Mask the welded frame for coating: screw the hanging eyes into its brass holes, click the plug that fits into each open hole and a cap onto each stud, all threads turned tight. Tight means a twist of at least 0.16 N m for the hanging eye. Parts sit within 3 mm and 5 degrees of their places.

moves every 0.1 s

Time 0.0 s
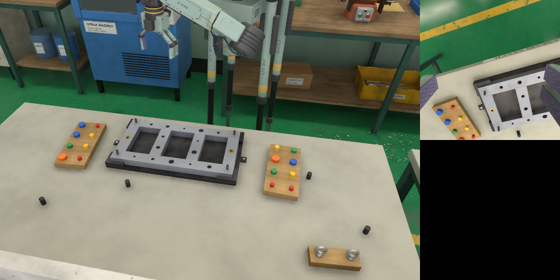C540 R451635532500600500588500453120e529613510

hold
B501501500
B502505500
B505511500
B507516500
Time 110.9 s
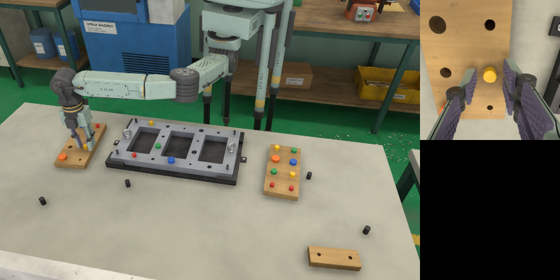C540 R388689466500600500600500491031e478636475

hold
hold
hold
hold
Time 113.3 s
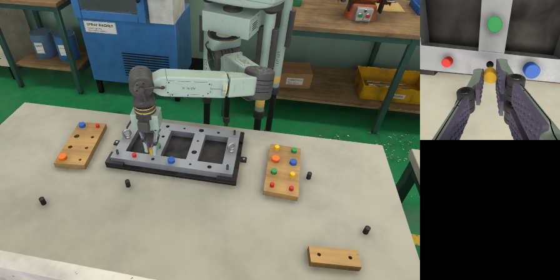C540 R450678448500600500600500491015e536631472

hold
R500501500
R500507499
R500514499
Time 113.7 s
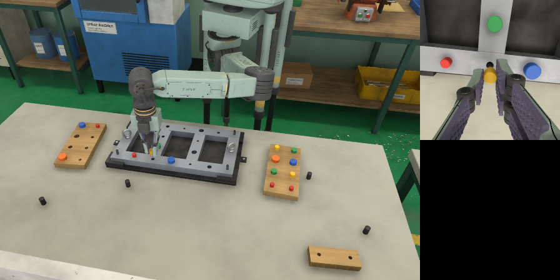C540 R450679448500600500600500491015e536632472

R500517500
R499515500
R500511500
R500509500
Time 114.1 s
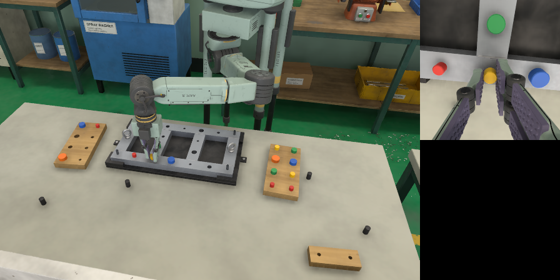C540 R450685448500600500600500491015e536635472

R500509500
R500509500
R500512500
R500515500
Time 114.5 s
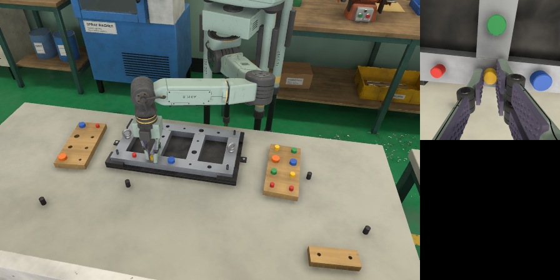C540 R450686448500600499600500491015e537636471

hold
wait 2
R500506499
R500499499
R500498499
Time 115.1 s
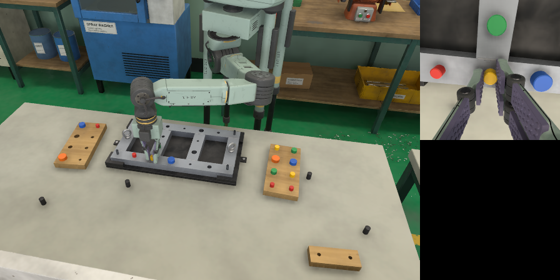C540 R450686448500600500600500491015e536636471

hold
hold
R500498500500500500510
R500498500500500500509
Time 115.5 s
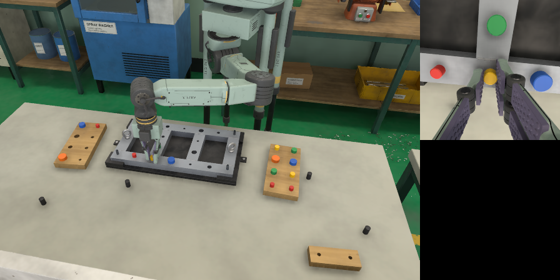C540 R450686448500600500600500491016e537636471

hold
hold
hold
R500500500
R500495500500500500506
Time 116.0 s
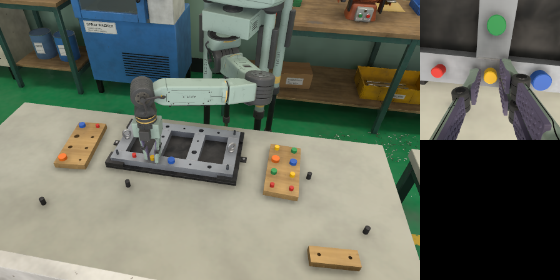C540 R450686448500600500600500491024e537635471

R499486500
R493480506
R482479515
R472483523
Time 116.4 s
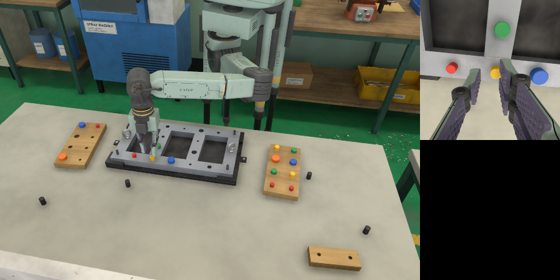C540 R448680449500600500600500491024e533632472

R464487529
R461491532
R459494533
R459497533
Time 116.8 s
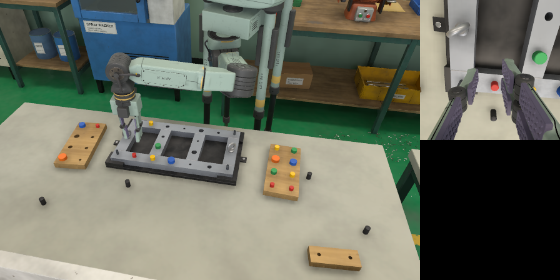C540 R431674463500600500600500491030e519628470

R459499534
R460501534
R459503534
R459505533
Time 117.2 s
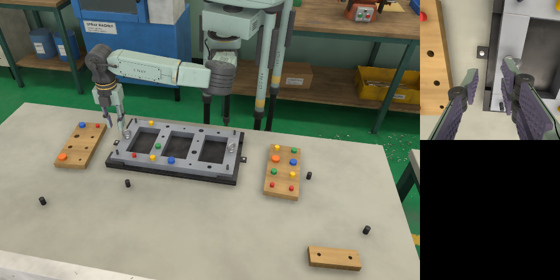C540 R415674476500600500600500491030e502626471

R460506532
R460510533
R462513531
R469517525
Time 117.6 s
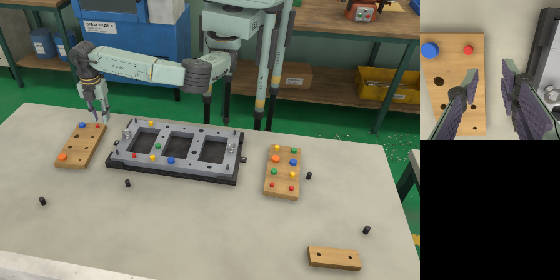C540 R399678489501600500600499491030e485627475

R479518517
R490515508
R496508503
hold
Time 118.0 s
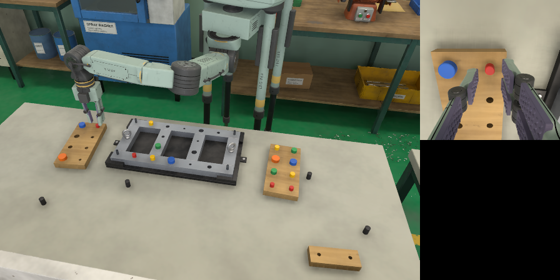C540 R391684496500600500600500491030e479630476

hold
R500509500
R500516500500500500470
R500515500
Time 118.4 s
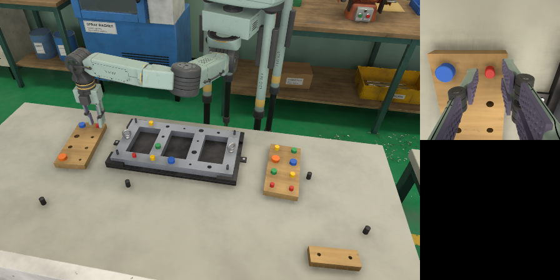C540 R391688496500600500600500491029e479631476

R500508500
hold
hold
hold
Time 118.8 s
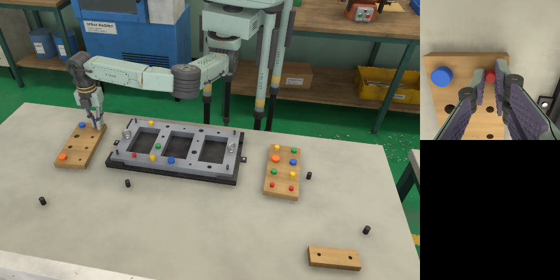C540 R391690496500600500600500491012e479632476

R500489500
R503479500
R514474499
R528477498
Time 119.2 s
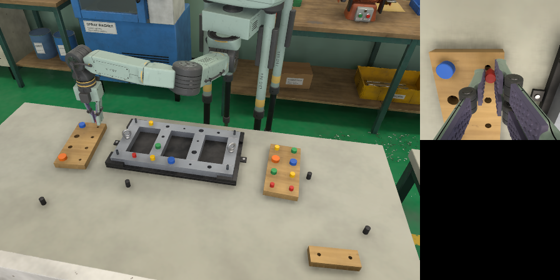C540 R392684496500600500600500491011e481629476

R543480496
R552485495
R557489495
R558491495
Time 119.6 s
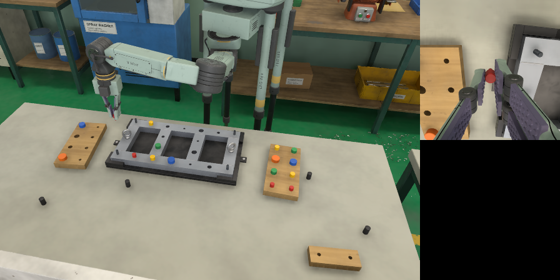C540 R413676494499600499600501491011e501625472

R557493495
R558495495
R558497495
R559498495e559502508
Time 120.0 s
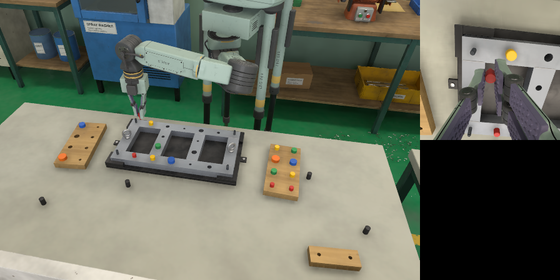C540 R437674492499600499600501491011e525625472

R558500495
R558501496
R557503495
R554505495e555508524
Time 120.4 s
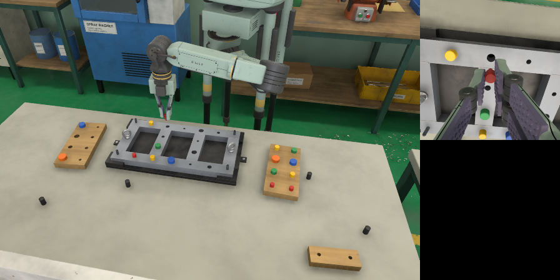C540 R461674490499600499600501491011e549629478

R543509496e547497527
R529510498e531496521
R515507499e515501510
hold
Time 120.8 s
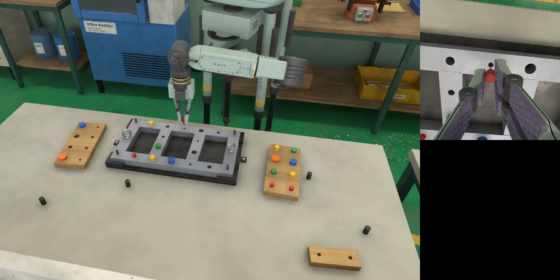C540 R474677489500600500600500491011e564629486

hold
hold
R499508500
R499515499
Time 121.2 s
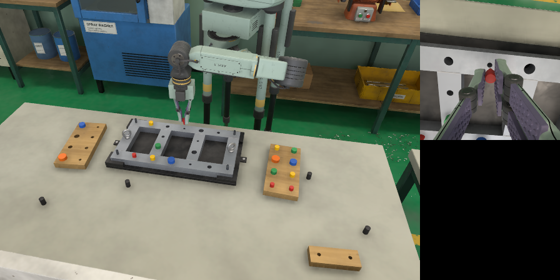C540 R474678489500600500600500491011e564630486

R499517500
R500514500
R500511500
R500508500
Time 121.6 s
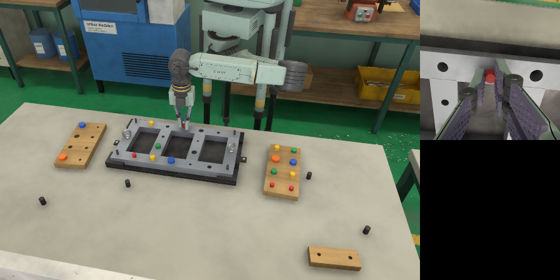C540 R474685489500600500600500491011e564633485

R500508500
R500508500
R500510500
R500512500
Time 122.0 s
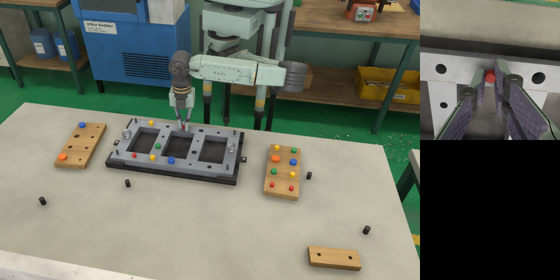C540 R474686489500600499600500491011e564633485

hold
hold
hold
R500504500
R500499500
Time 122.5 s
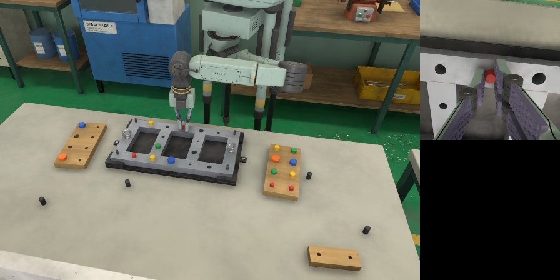C540 R474686489500600500600500491011e564634485

R500498500
hold
hold
R500498500500500500510
R500498500500500500509
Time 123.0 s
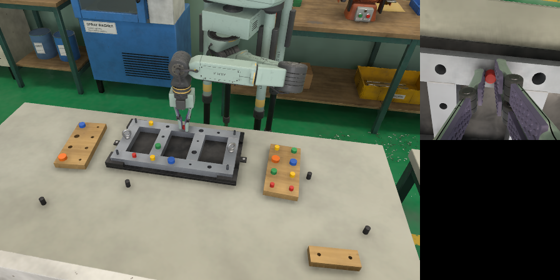C540 R474686489500600500600500491013e564634485

hold
hold
hold
hold
R499495500500500500519
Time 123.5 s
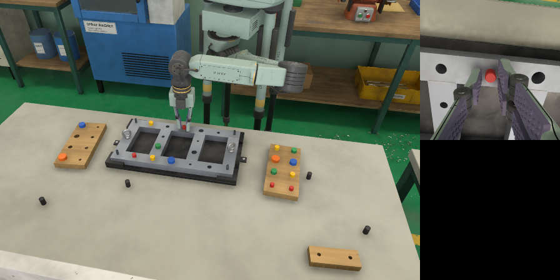C540 R474686489500600500600500491021e564633485

R497486500
R487482501
R471485502
R456489504
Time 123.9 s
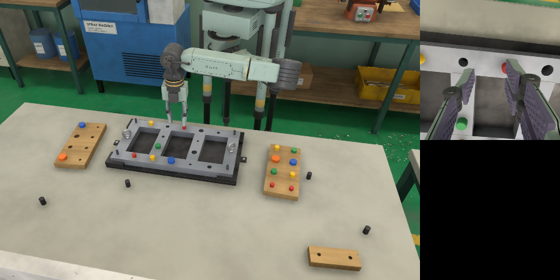C540 R466679489500600500600500491040e558629482

R447493505
R443495505
R442496505
R443498504
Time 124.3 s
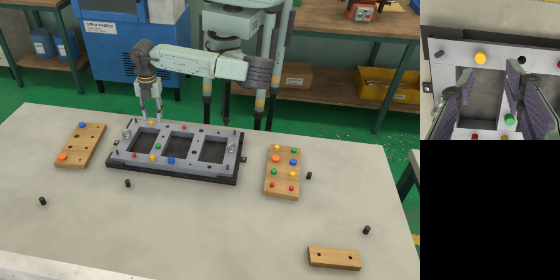C540 R443677491501600500600499491040e534623474

R442499505
R442500505
R443501505
R443502504
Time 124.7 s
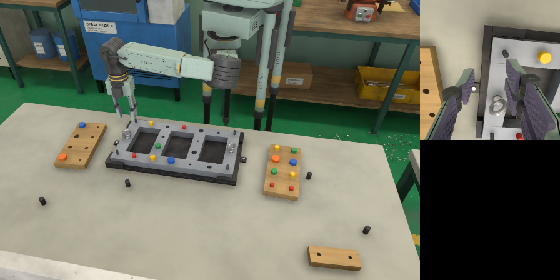C540 R418677493501600500600499491040e509621472

R442503504
R443504504
R443505505
R444507504
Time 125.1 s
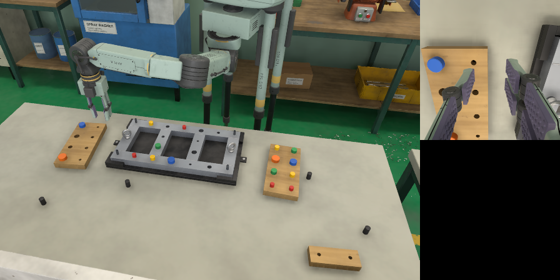C540 R394678495501600500600499491040e485623476

R444509504
R452512503
R465515502
R480512501
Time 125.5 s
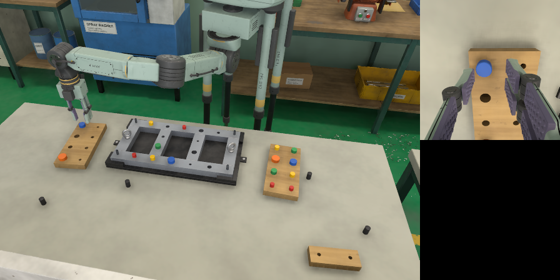C540 R377683497501600500600499491040e466628483

R492507500
R498502499
hold
hold
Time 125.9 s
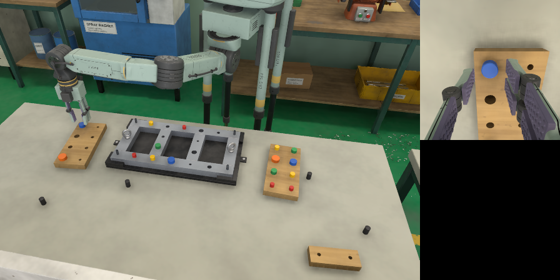C540 R376684497500600500600500491040e465629484

R500509500
R500517500500500500461
R500516499
R500508499
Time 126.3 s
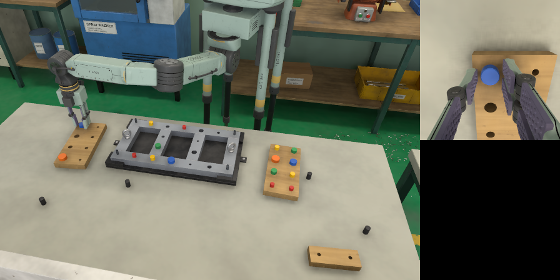C540 R376689497500600500600500491028e465631483

hold
R500501500
hold
hold
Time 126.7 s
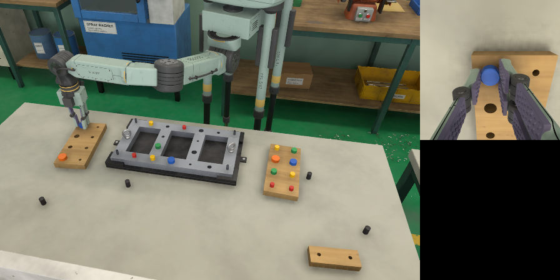C540 R376690497500600500600500491022e465631483

R500490500
R502480500
R512475499
R525477497
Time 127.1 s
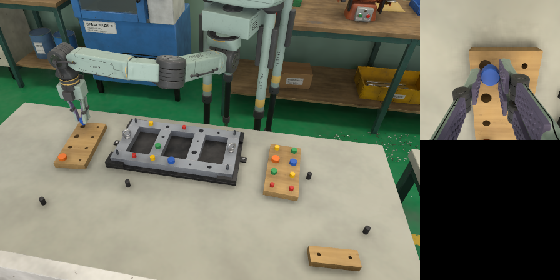C540 R379682496500600499600500491022e467628483

R539481496
R549484495e546483484
R554488495
R556490494
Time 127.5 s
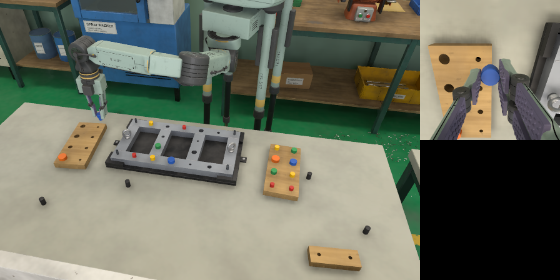C540 R396676495499600499600501491022e485621477

R556493494
R556494494
R557495495
R557496494
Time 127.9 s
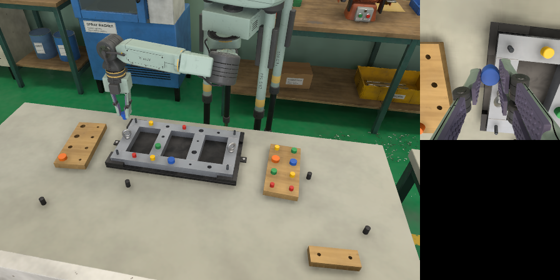C540 R419674492499600499600501491022e508619473

R556497494
R556498494
R556498495
R557499495
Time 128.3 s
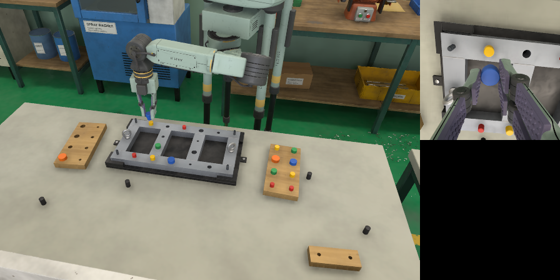C540 R443672490499600499600501491022e532621475

R557500494
R556501494
R555502494
R556503494
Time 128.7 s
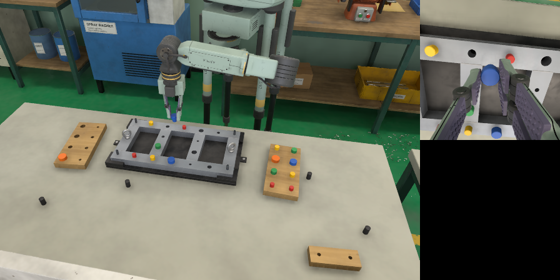C540 R469673488499600499600501491022e555626482

R556504494e554514532
R553507495e550502540
R540510496e538499535
R527511497
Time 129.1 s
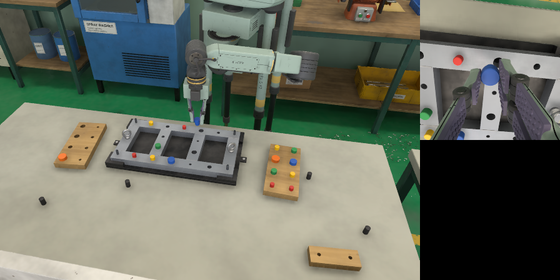C540 R488676486500600500600500491022e576629496

R514507499
hold
hold
hold
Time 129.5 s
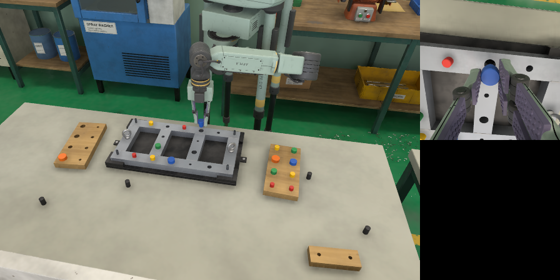C540 R490677486500600500600500491022e579631499

R500508499
R500515499
R500517499
R499514500
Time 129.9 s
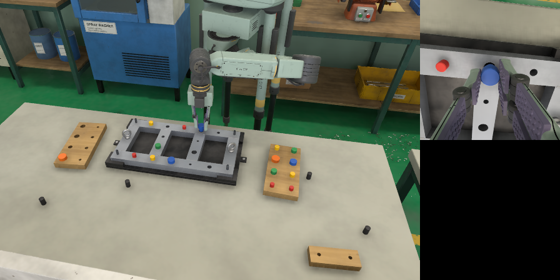C540 R490683485500600500600500491022e579633499

R499511500
R500509500
R500508500
R500508500
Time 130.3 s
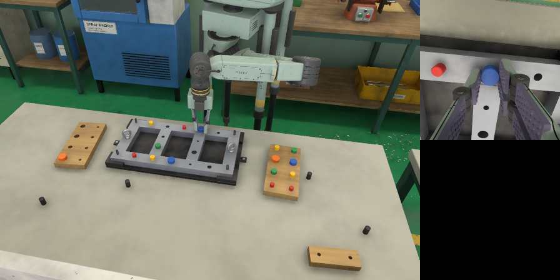C540 R490686486500600500600500491022e579635498

R500510500
R500512500
hold
hold
R500505499
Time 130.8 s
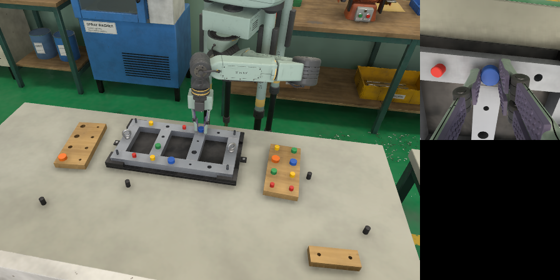C540 R490686486500600500600500491022e579635498

R500499499
R500498500
R500498500
hold
hold
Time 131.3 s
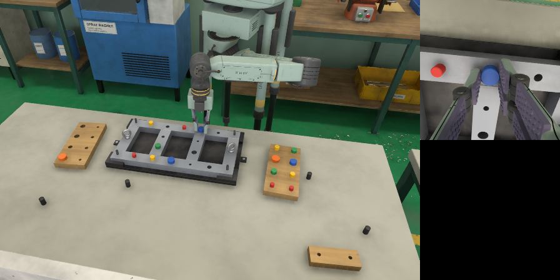C540 R490686485500600500600500491022e579636498

R500498500500500500510
R500498500500500500509
hold
hold
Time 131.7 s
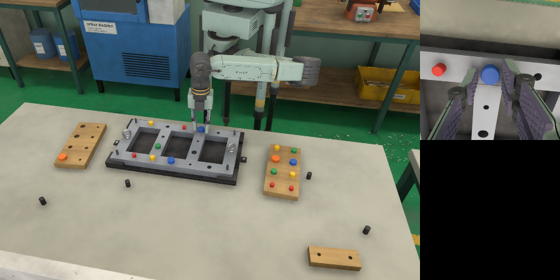C540 R490685485500600500600500491031e579635498

R500498500
R500488500
R500478500
R500473500
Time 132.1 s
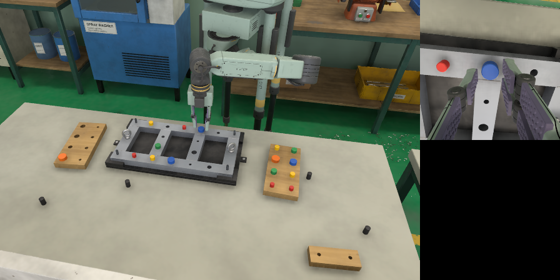C540 R490680485500600500600500491031e579633499

R500476500
R500486500
R500496500501500500503
R500500500500500500503
